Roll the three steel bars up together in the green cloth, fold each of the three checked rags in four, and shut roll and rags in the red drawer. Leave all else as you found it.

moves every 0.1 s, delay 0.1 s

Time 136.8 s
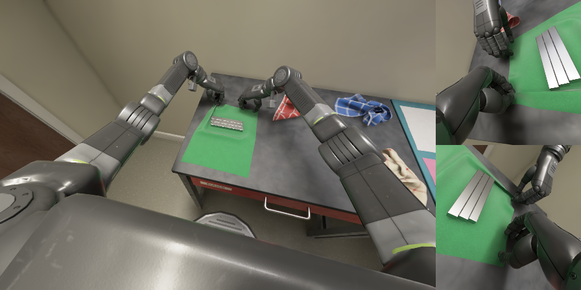C559 R531635382504599511409500541037t515521624i521573625m504573626r487574622l472575609e573581295 L493636392502600500401502488000t517452621i523442626m505453621r487451622l472448610e441586321 E514558

R502499499
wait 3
R500499499
R500501499
R500502499
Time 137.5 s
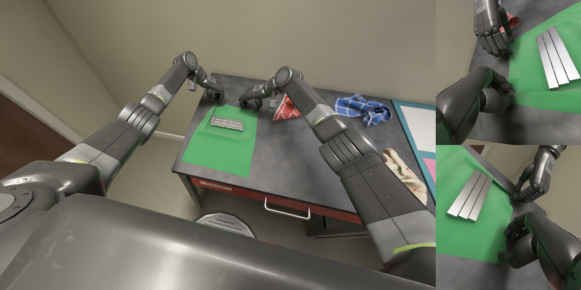C559 R532635382503599510410499543038t515520624i521573625m504573626r487574622l472575609e573581295 L493636392502600500401502488000t517452621i523442626m505453621r487451622l472448610e441586321 E514558

R500503499
R500502499
R500502499
hold
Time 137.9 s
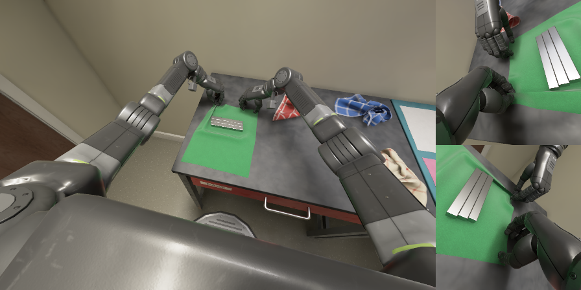C558 R532636382503599510410499543038t515520624i521573625m504573626r487574622l472575609e572581295 L493636392502600500401502488000t517452621i523442626m505453621r487451622l472448610e441586321 E514558

hold
R501502499500500501500
hold
Rt500501500
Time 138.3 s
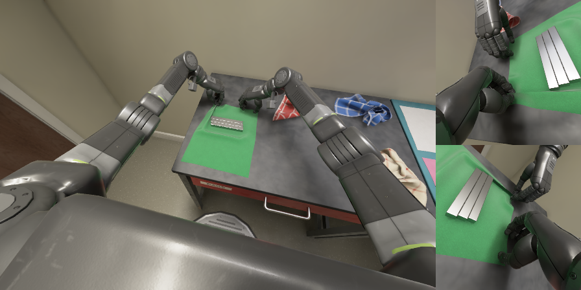C558 R532636382503599510410498543038t515520624i521573625m504573626r487574622l472575609e572581295 L493636392502600500401502488000t517452621i523442626m505453621r487451622l472448610e441586321 E514558

R501502498
Rt500502500
hold
Rt501504500i500499500m500498500r500495500l500496500
R500502499t501510498i500496499m500497499r500494500l500494500
R499502499t502516497i500492499m500495499r500494500
R498502500501500501500t502517496i500491498m500495498l500496500
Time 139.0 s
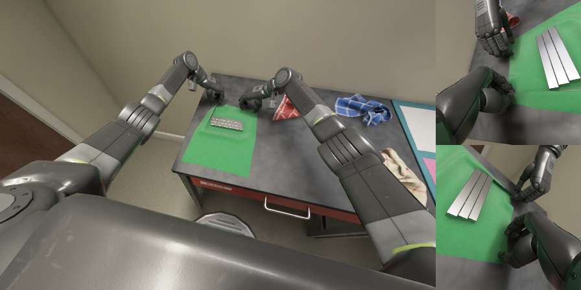C558 R532636382503599510410498543034t515523624i521572625m504571625r487570622l472572609e572581295 L493636392502600500401502488000t517452621i523442626m505453621r487451622l472448610e441586321 E514558

Ri500493499m500495499r500497500
R500501500t500507498i500494499m500496499r500496500l500496500
R500500499500500501500m500497500
R499500500t500503500i500496500m500497500r500497500l500497500
